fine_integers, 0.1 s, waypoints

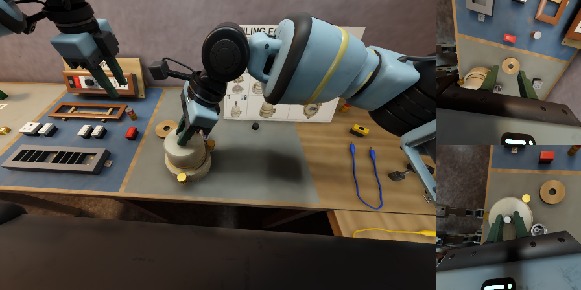R 419 108 961, -15 48 -86, 95 31 0, 23. L 519 282 1025, 0 1 -100, 100 2 0, 42. Base. Camera 203 5 1245, 57 4 -82, 6 -100 0
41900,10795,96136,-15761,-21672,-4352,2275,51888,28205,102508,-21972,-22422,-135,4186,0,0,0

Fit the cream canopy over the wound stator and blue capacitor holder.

41900,10777,96069,-15771,-21691,-4324,3975,51926,28215,102479,-21970,-22421,-132,4186,13,20,-2
